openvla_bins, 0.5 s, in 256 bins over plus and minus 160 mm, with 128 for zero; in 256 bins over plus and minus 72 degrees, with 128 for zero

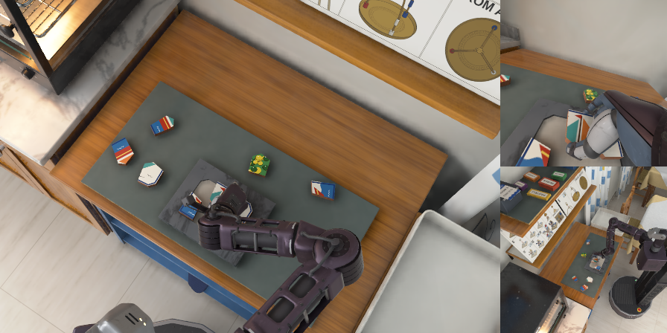R -68 70 1408, -32 5 95, 72 -64 28, 33, tips 12 8 104, 12 70 105, 5 38 53, -8 35 47, -18 35 43. Base. Camera 1402, 3 -37 -93

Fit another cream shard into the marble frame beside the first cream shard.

130 132 141 128 130 128 57 128 128 128 128 128 128 128 128 128 128 128 128 128 128 128 128 128 128
